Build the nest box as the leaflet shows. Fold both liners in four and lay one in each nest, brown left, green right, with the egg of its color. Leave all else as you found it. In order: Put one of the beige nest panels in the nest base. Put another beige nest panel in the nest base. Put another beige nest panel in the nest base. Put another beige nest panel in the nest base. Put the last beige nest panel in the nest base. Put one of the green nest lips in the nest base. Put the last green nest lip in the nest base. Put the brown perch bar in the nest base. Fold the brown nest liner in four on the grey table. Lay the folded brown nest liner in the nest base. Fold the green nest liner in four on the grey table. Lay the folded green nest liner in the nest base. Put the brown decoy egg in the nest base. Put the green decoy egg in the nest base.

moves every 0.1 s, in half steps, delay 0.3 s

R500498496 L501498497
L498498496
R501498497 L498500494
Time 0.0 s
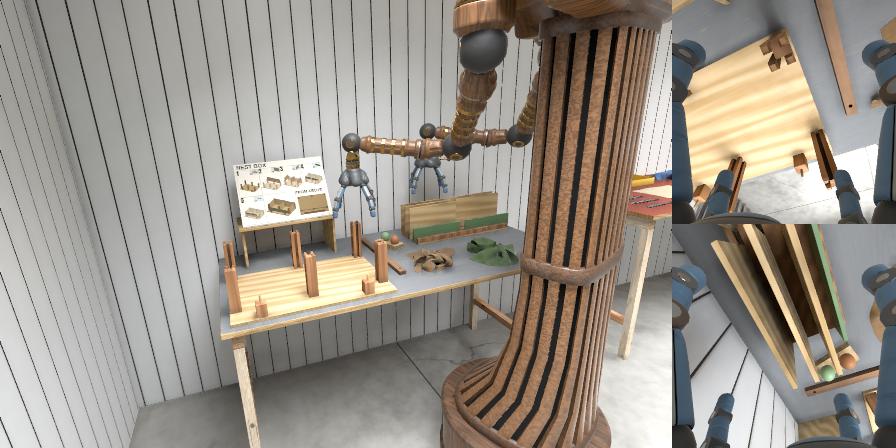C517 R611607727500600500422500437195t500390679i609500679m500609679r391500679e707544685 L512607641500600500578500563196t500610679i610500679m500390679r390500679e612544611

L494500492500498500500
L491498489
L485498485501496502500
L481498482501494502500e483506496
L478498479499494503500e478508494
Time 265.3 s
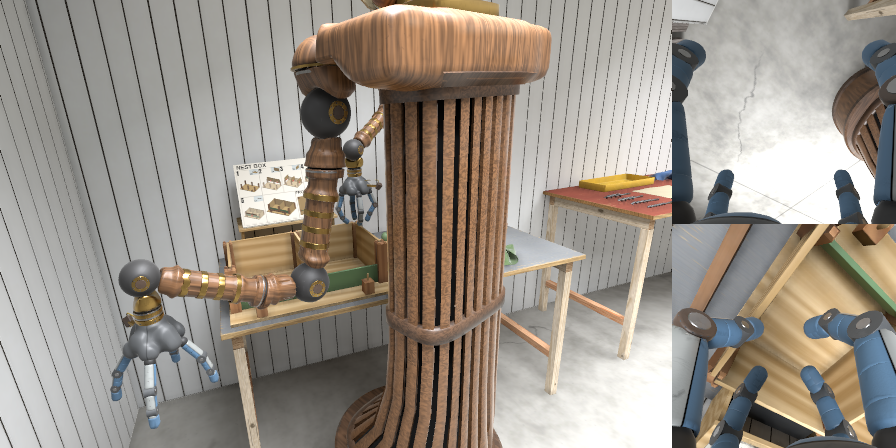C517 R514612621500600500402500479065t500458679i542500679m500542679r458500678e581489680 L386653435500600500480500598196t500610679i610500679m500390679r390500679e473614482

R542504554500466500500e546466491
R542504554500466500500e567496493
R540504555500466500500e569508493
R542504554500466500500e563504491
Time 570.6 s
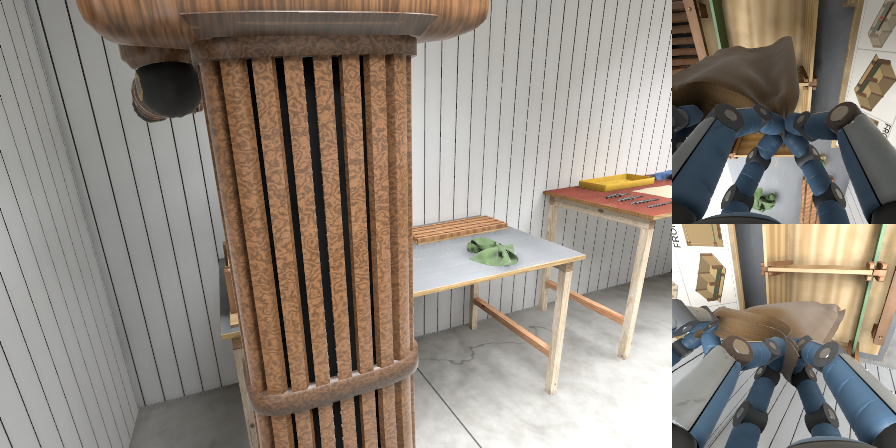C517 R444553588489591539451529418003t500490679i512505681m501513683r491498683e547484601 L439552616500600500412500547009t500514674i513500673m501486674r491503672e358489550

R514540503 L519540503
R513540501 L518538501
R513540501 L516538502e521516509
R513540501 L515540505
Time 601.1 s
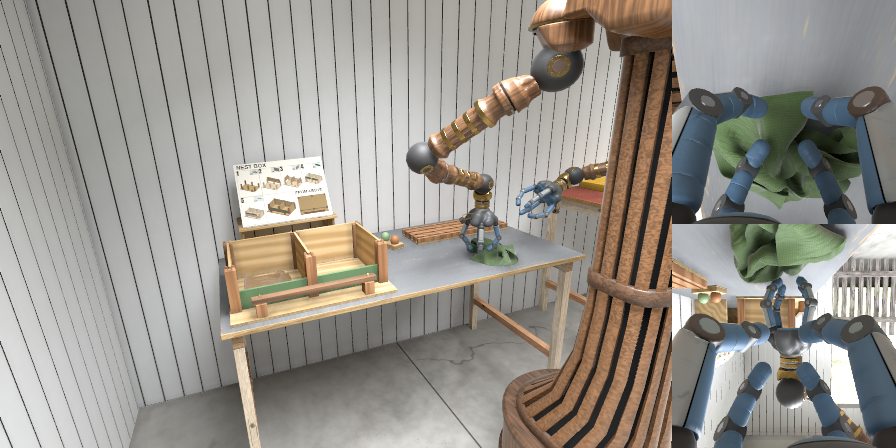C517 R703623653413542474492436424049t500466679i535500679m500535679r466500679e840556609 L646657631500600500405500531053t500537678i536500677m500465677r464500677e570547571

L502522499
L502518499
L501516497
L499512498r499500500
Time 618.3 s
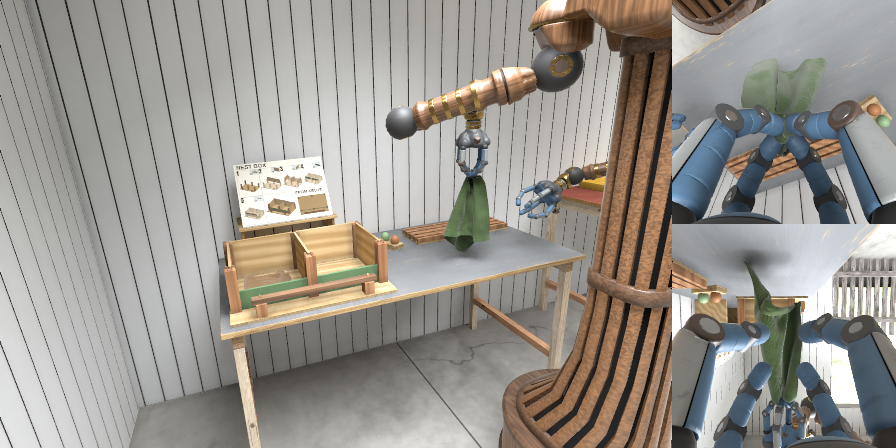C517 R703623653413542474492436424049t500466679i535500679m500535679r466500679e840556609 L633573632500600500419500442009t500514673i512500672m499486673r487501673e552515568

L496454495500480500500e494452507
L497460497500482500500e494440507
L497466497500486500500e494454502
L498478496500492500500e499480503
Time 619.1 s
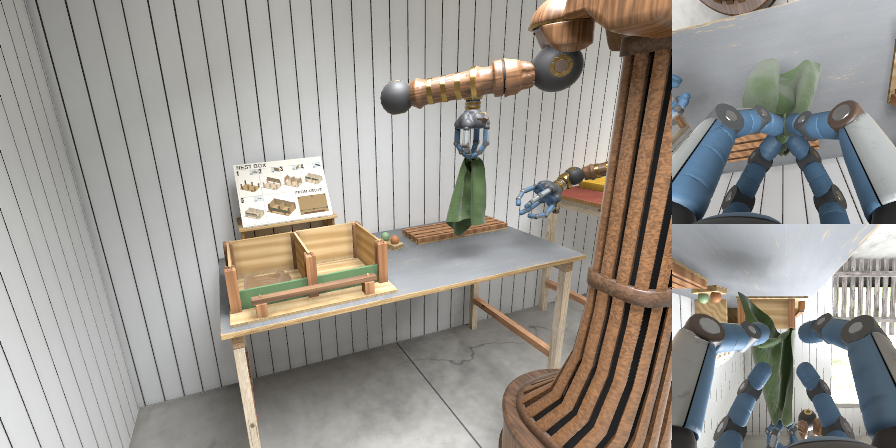C517 R703623653413542474492436424049t500466679i535500679m500535679r466500679e840556609 L632556631500600500438500422008t500514673i512500672m499486673r487501673e549496569

hold
hold
hold
hold
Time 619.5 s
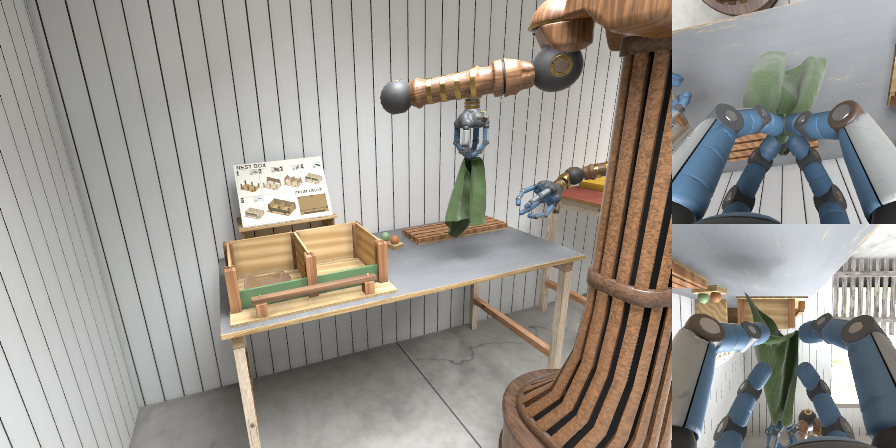C517 R703623653413542474492436424049t500466679i535500679m500535679r466500679e840556609 L632556632501600500438500422008t500514673i512500672m499486673r487501673e549496569

hold
hold
hold
hold
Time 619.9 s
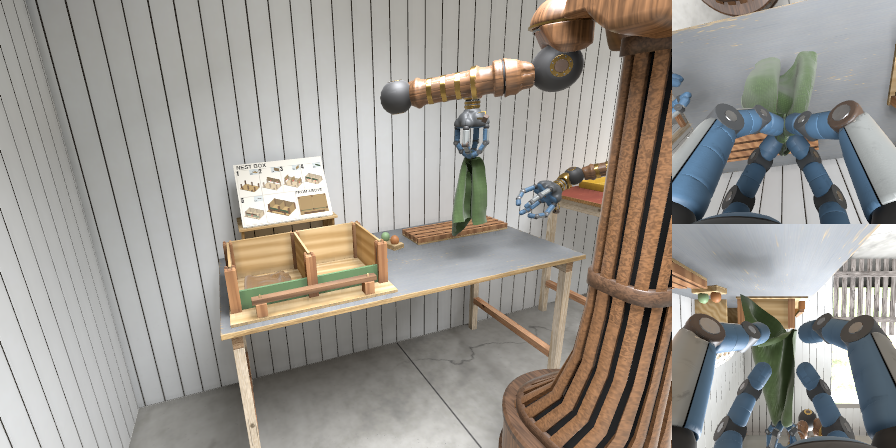C517 R703623653413542474492436424049t500466679i535500679m500535679r466500679e840556609 L632556632501600500438500422008t500514673i512500672m499486673r487501673e549496569

hold
hold
hold
hold
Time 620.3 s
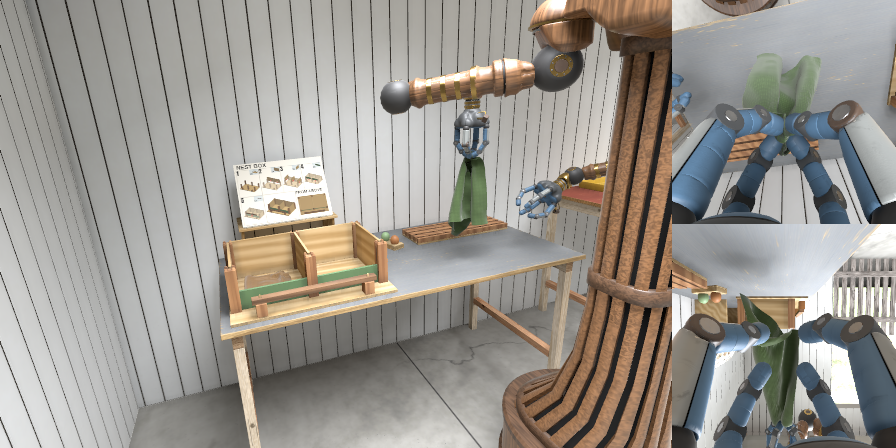C517 R703623653413542474492436424049t500466679i535500679m500535679r466500679e840556609 L632556632501600500438500422008t500514673i512500672m499486673r487501673e549496569

hold
hold
hold
hold
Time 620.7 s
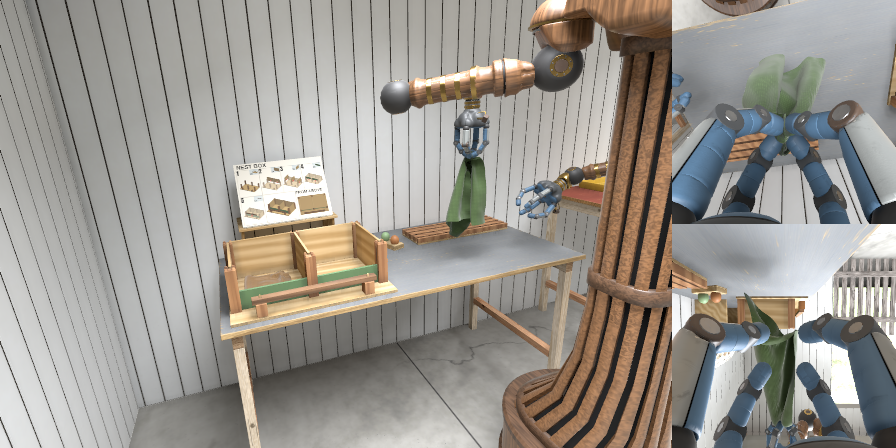C517 R703623653413542474492436424049t500466679i535500679m500535679r466500679e840556609 L632556632501600500438500422008t500514673i512500672m499486673r487501673e549496569

hold
hold
hold
hold
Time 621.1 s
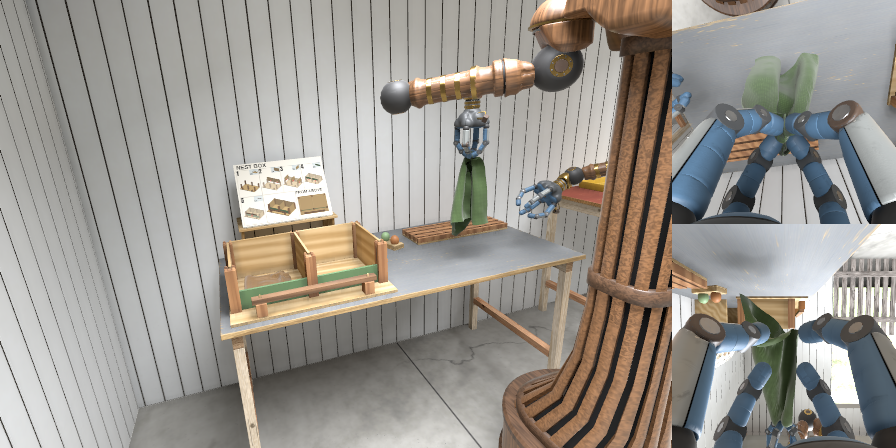C517 R703623653413542474492436424049t500466679i535500679m500535679r466500679e840556609 L632556632501600500438500422008t500514673i512500672m499486673r487501673e549496569

hold
hold
hold
hold
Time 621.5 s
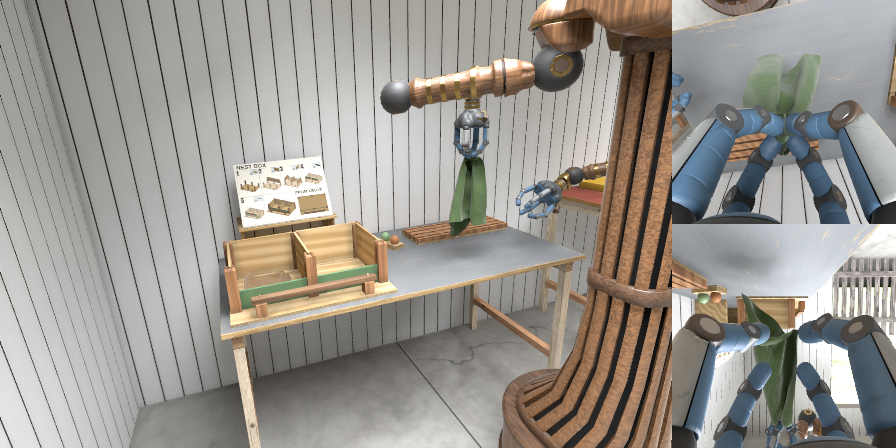C517 R703623653413542474492436424049t500466679i535500679m500535679r466500679e840556609 L632556632501600500438500422008t500514673i512500672m499486673r487501673e549496569

hold
hold
hold
hold
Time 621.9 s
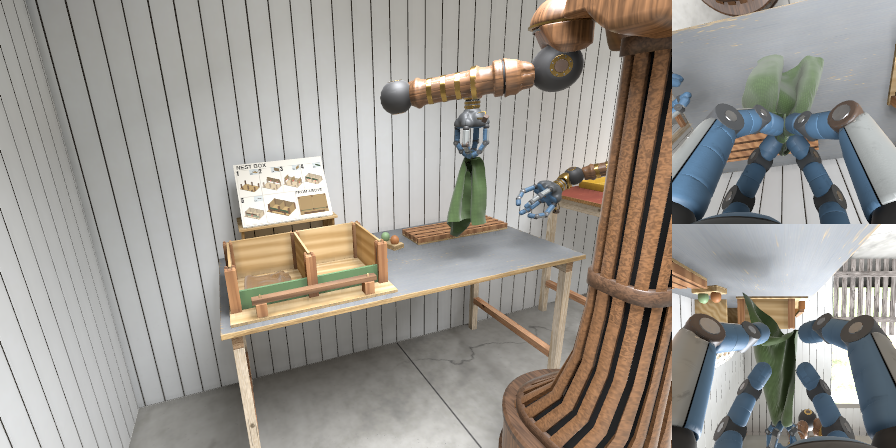C517 R703623653413542474492436424049t500466679i535500679m500535679r466500679e840556609 L632556632501600500438500422008t500514673i512500672m499486673r487501673e549496569

hold
hold
hold
hold
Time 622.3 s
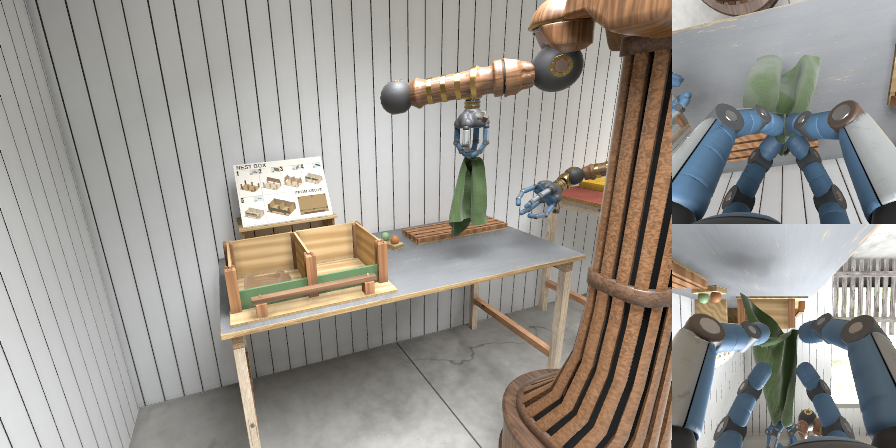C517 R703623653413542474492436424049t500466679i535500679m500535679r466500679e840556609 L632556632501600500438500422008t500514673i512500672m499486673r487501673e549496569

hold
hold
hold
hold
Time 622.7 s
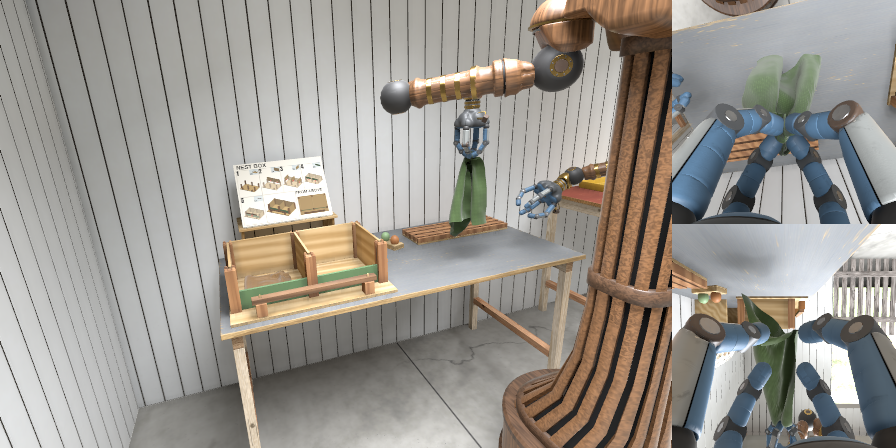C517 R703623653413542474492436424049t500466679i535500679m500535679r466500679e840556609 L632556632501600500438500422008t500514673i512500672m499486673r487501673e549496569

hold
hold
hold
hold
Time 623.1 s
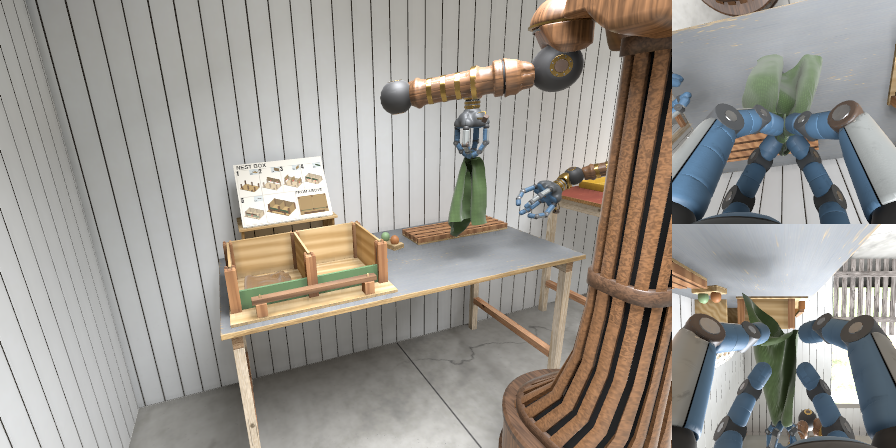C517 R703623653413542474492436424049t500466679i535500679m500535679r466500679e840556609 L632556632501600500438500422008t500514673i512500672m499486673r487501673e549496569

hold
hold
hold
hold
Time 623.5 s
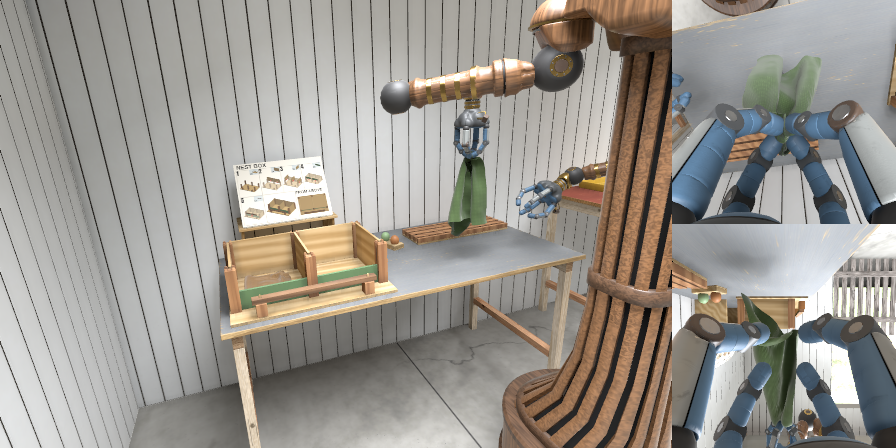C517 R703623653413542474492436424049t500466679i535500679m500535679r466500679e840556609 L632556632501600500438500422008t500514673i512500672m499486673r487501673e549496569

hold
hold
hold
hold
